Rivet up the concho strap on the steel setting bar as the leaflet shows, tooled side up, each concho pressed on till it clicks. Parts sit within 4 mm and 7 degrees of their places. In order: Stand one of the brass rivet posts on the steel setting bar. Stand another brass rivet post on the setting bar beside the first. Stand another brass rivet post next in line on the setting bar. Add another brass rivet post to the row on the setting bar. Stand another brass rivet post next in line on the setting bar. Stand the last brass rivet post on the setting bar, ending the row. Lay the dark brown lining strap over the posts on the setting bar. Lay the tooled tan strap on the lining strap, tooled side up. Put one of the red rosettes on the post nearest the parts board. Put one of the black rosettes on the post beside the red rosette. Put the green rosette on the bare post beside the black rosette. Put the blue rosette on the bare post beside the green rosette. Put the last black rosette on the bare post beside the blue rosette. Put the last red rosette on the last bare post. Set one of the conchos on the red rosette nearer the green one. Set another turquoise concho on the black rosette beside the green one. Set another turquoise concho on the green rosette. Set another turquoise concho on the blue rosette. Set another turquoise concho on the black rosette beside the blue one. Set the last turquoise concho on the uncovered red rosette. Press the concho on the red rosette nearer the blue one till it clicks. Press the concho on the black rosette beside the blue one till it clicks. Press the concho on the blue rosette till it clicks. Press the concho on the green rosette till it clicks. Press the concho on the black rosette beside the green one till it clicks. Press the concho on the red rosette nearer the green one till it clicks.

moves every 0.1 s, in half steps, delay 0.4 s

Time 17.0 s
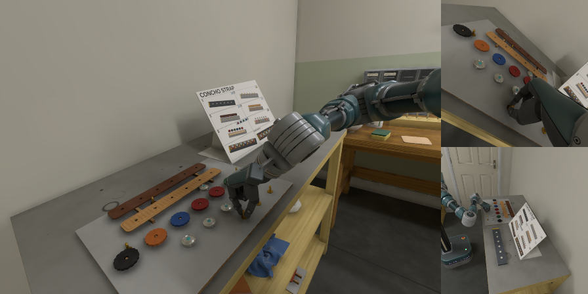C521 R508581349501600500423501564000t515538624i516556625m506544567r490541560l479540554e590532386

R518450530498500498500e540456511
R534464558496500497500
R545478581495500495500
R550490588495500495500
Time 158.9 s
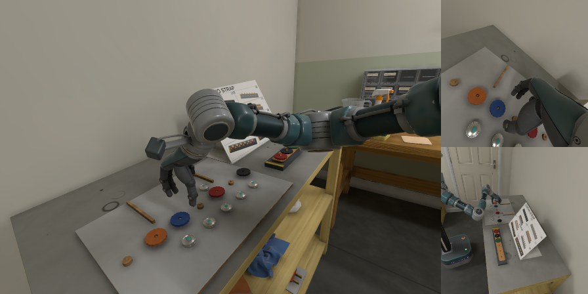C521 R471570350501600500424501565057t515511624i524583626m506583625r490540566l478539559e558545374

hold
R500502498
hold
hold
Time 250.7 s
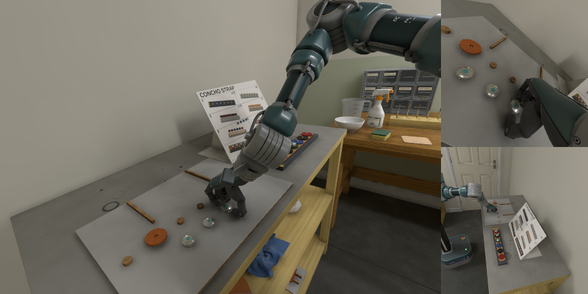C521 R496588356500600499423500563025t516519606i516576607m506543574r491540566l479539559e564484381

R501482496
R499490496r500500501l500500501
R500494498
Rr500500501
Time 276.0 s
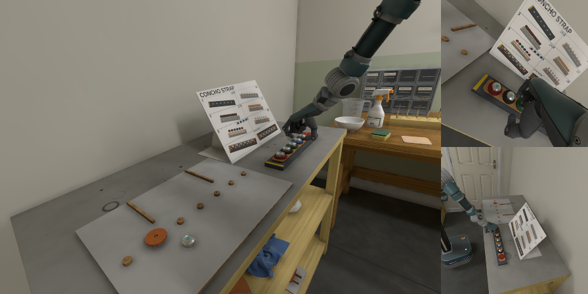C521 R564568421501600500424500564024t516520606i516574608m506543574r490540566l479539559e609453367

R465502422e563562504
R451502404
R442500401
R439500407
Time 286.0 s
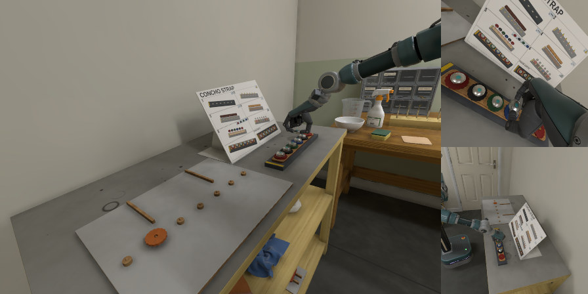C521 R573571449501600499424501565014t517527606i518566608m506545563r490543556l478542551e639492374

R531528536
R514530516
R504524501
R501516496502500500500
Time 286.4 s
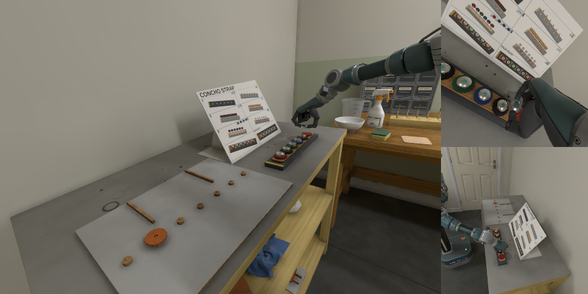C521 R587572466500600499424501565014t517527606i518566608m506545563r490543556l478542551e635503378

R501510496
hold
hold
hold
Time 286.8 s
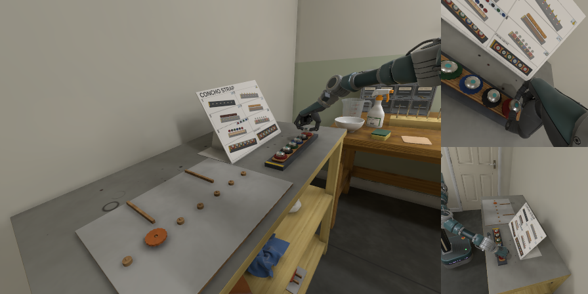C521 R591578472501600499424501565014t517527606i518566608m506545563r490543556l478542551e630508381

hold
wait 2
R502498498
R502500498
R500502498
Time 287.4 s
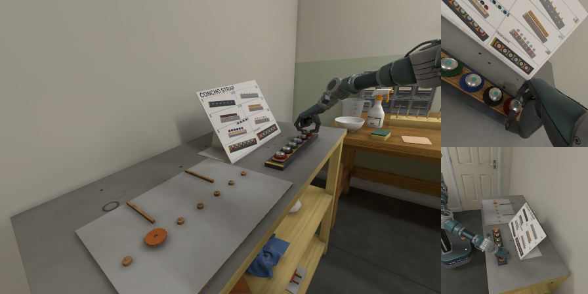C521 R592580472501600500424501565014t517527606i518566608m506545563r490543556l478542551e630509381

R499504496
R501504496
R501502496
R499500496
R499500496
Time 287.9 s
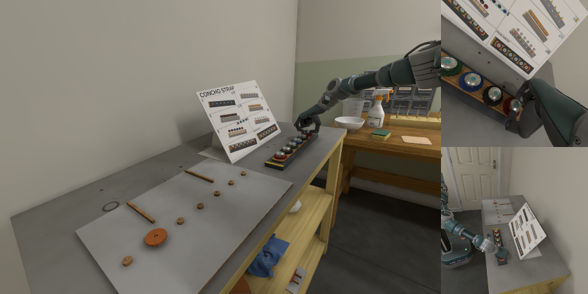C521 R592581472501600500424501565014t517527606i518566608m506545563r490543556l478542551e629509381

hold
hold
hold
hold
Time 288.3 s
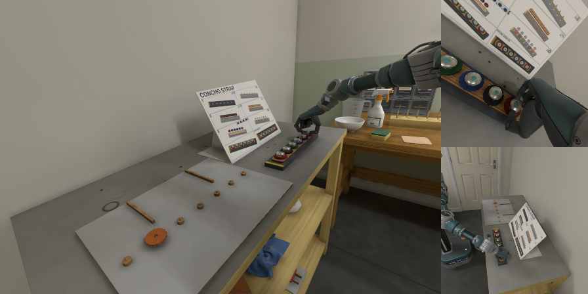C521 R592581472501600500424501565014t517527606i518566608m506545563r490543556l478542551e629510381

R499500494
hold
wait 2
Rt500502499i500496499
Rt500500501i500499500
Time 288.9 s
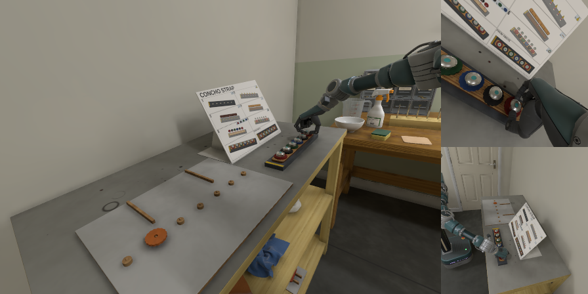C521 R592581472501600500424501565014t517527606i518566608m506545563r490543556l478542551e629510381

Rt500499500i500501500
Rt500498500i500502500
Rt500497500i500502500
Rt500497500i500503500
Rt499495500i499507500m500499504r500498504l501498502
Ri499508500m500500506r500499503l500499503
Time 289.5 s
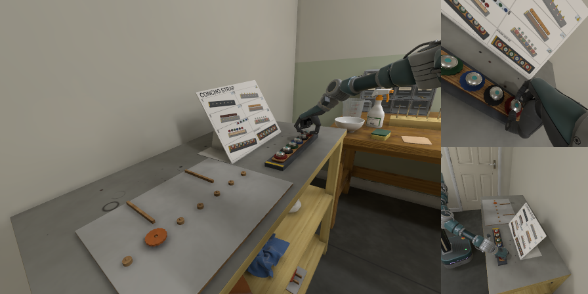C521 R592582472501600500424501565015t517526607i517567608m506545563r490543556l478542551e629510381

Ri499507500m500500506r500498507l501498505
Ri499504500m500500506r500500504l500499504
R501494496i500499500m500499505r500500504
R501486496i500497500m500499504r500500502l500500502
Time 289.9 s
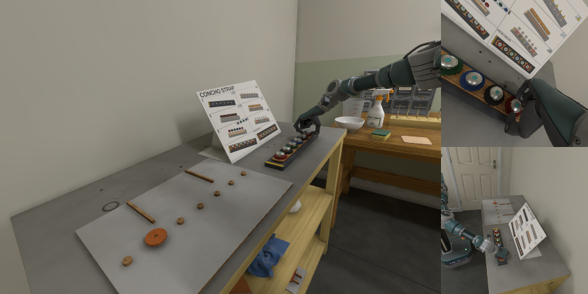C521 R592582472501600500424501565021t517522607i517571608m506545564r490543557l478542551e629510381

R498478498r500500502
R492472503l500500502
R485476510r500499501
R480486513r500499501
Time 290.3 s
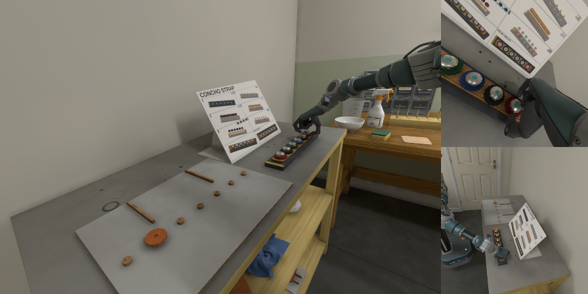C521 R592582472501600499424501565026t516520607i516577607m506544572r490541563l478540557e629509381

R478494513r500499501l501499501
R483498508
R490498503
hold
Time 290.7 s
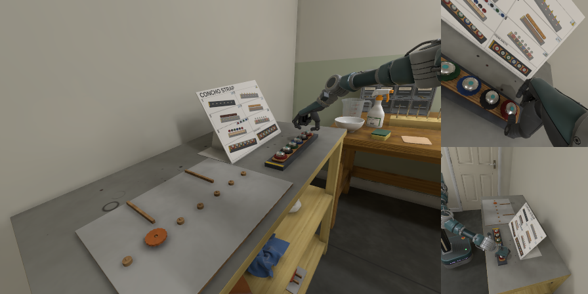C521 R590577473501600500424501565024t516520607i516574607m506544574r490541565l478540559e629510381

hold
R499498496
hold
hold
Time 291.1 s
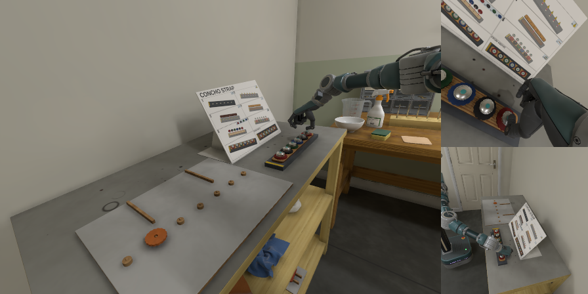C521 R587577476501600499424501565024t516520607i516574607m506544574r490540566l479539560e624513383

hold
hold
hold
hold
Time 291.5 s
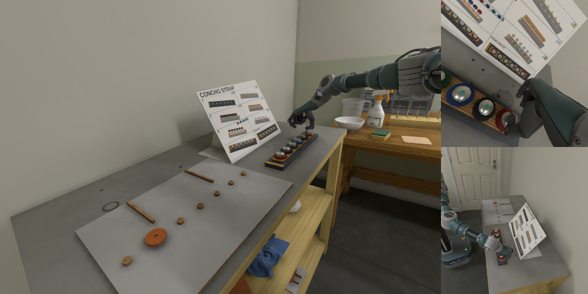C521 R586577476501600499424501565024t516520607i516574607m506544574r490540566l479539560e624514383

R501496494
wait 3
R501508496500498500500
R504518497
R502522498
R501518496
R499524496
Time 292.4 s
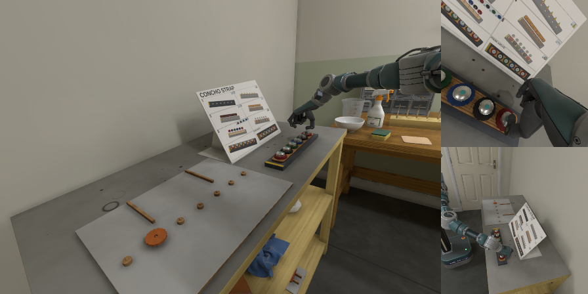C521 R587577476501600499424501565024t516520607i516574607m506544574r490540566l479539560e624513383

R499528496
Rt500498502
R496522499t501497502
R496510499t501496503
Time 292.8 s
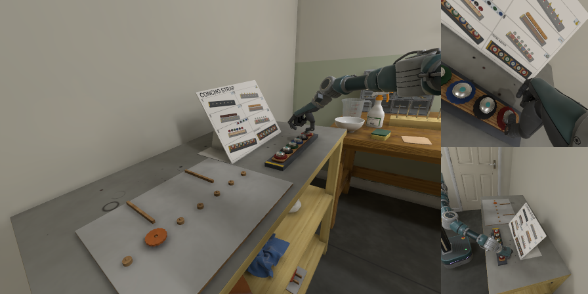C521 R587579476500600499424501564023t516521605i516574607m506544574r490540566l479539560e622515384

R496498499
R497488496t500496503
R497480492
R484476474
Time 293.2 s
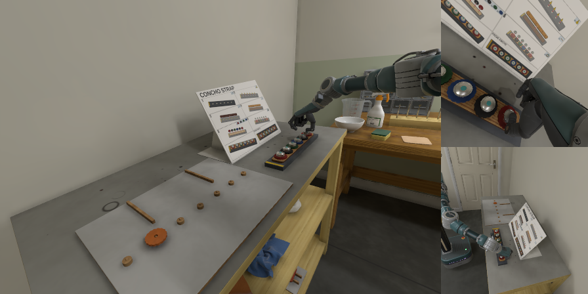C521 R588580476501600499424501565022t516522605i516574607m506544574r490540566l479539560e621516384

R470480456502500500500t500501499
R462494445
R463506448
R475516467t500501499
